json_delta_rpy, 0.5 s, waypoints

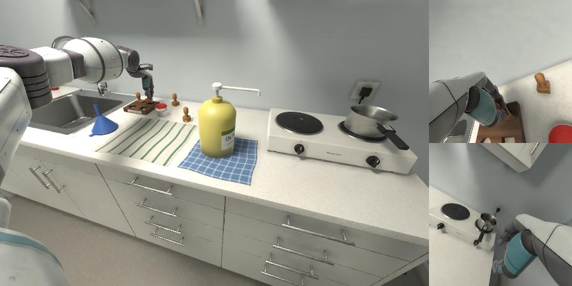R 700 -257 1216, 17 3 -99, 97 16 17, 39, tips 21 28 153, 30 88 155, 6 88 154. L 815 891 988, 3 6 -100, -82 -57 -6, 4, tips 22 -47 152, 30 -68 154, 5 -74 154. Base. Head 34 36. Camera 229 48 1333, 68 45 -59, 55 -83 0

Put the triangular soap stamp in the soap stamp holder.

{"right": {"position": {"x": 0.2, "y": 0.7, "z": -0.2}, "thumb": {"thumb_x": -0.1, "thumb_y": -0.3, "thumb_z": 0.0}, "index": {"index_x": 0.0, "index_y": 0.2, "index_z": 0.0}, "middle": {"middle_x": 0.0, "middle_y": 0.7, "middle_z": -0.2}}, "left": {"position": {"x": 0.4, "y": 0.5, "z": -13.7}, "rotation": {"roll": 0.0, "pitch": -0.1, "yaw": -0.7}, "grip": 0.00, "thumb": {"thumb_x": 0.0, "thumb_y": -7.3, "thumb_z": -2.2}, "index": {"index_x": -0.9, "index_y": 4.3, "index_z": -1.1}, "middle": {"middle_x": 0.5, "middle_y": 5.4, "middle_z": -2.0}}, "base": {"forward": 0.1, "left": 0.0, "turn_left": 0.0}}
